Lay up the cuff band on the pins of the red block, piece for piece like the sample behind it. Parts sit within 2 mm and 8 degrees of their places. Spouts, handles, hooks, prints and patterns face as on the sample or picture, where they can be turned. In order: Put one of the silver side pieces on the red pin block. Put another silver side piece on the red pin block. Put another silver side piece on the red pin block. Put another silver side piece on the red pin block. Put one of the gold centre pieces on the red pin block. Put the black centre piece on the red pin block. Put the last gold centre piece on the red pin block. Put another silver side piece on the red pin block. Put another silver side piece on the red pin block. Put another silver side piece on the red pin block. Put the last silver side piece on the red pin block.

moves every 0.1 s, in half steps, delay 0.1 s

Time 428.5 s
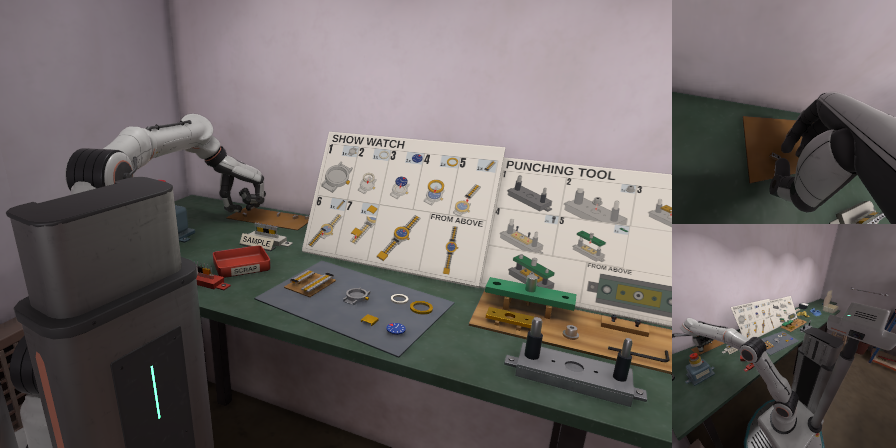C521 R430631616500600500586500551002t524550655i525584657m509562605r486557594l470556585e384567493

R500508508500498500500t500503500i500497500
R500510508500496500500t500502499i500497499r500500499l500500499
R500510504t500502500r499500500l500499500
R500506500t500501499i500498499r500500499l500500499
R500502498t501503498i501496498m500500497r500501497l500501497
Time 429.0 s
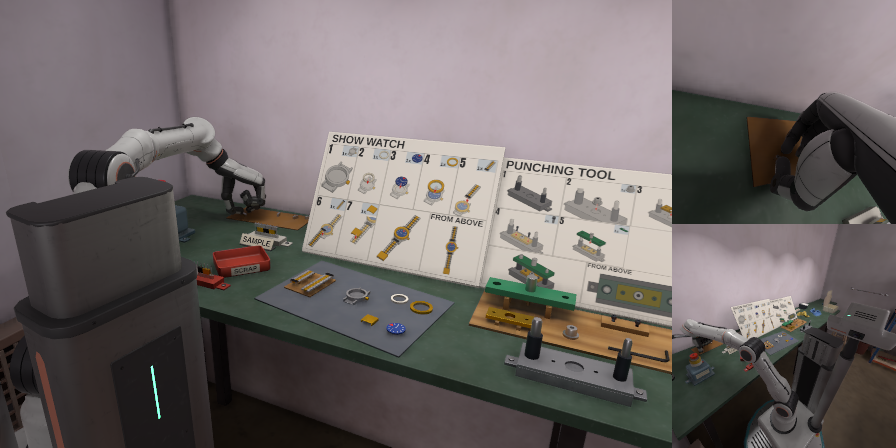C521 R430633618500600499585500553000t524552655i526581657m509562605r486557594l470555585e384568494

R500500498t500500499i500499500m499500500r500501500l501500500
Rt500502499i500498499m500500499r500500499l501500500
Rt500499501i500501501m500500502r500499502l500500502
Rt500501502i500498501l500500501
Rt500503501i500496501r500500501
Rt500504500i500495500
Rt500505500i501496500
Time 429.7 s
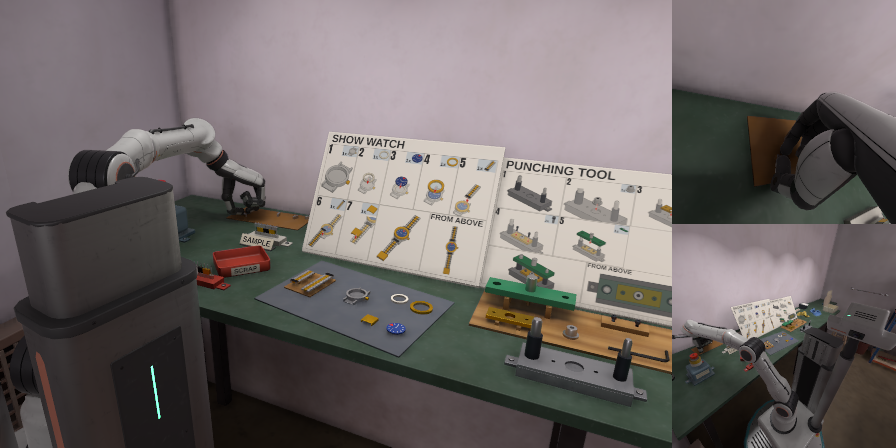C521 R430634618500600500585500552000t525555655i526578657m509561605r486557594l470556585e384568494

Rt500501500i500498499
Rt501503498i501496497m500501498r500500498l500500498
Rt501505497i501494496m500499495r500500496l501500496
Rt501506496m500500495r500500496
Ri501494497m500500495r500500496l501501496
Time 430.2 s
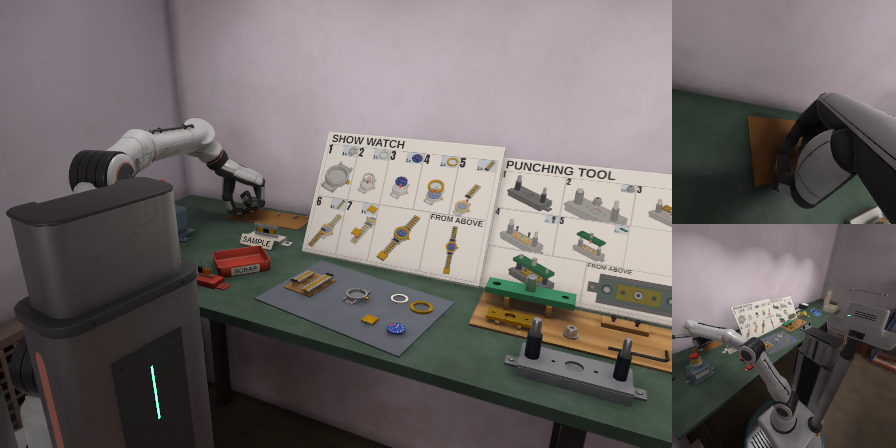C521 R430634618500600500585500552000t524555655i526577657m509562603r486557591l470556583e384568494

Rm500500495r500500496l501501496
Rt501507497m500500496r500500496
R498496498m500500496r500501496l500501497
R498496496m500500496r499501496l500501497
Rm500500496r499501496l500501497
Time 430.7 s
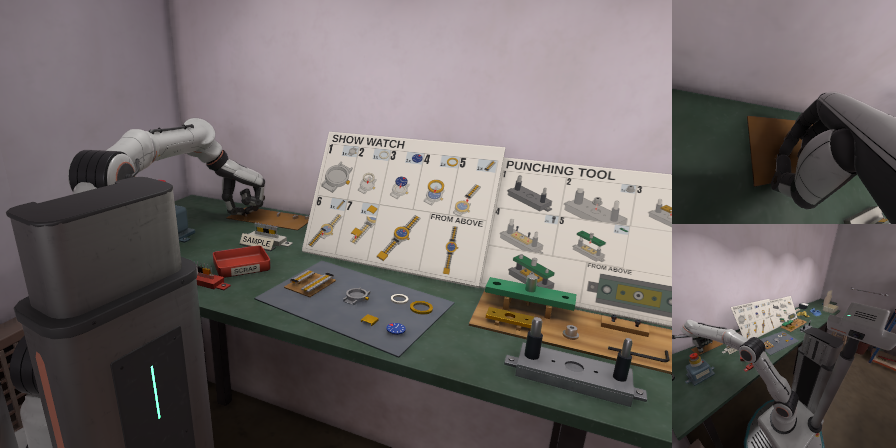C521 R430634618500600500585500552000t524555655i526577657m509561596r486557586l471557577e384568494

R500498498
Rm500502498r500502498l500501498
hold
R500486498m500502498r500502498
R500468498
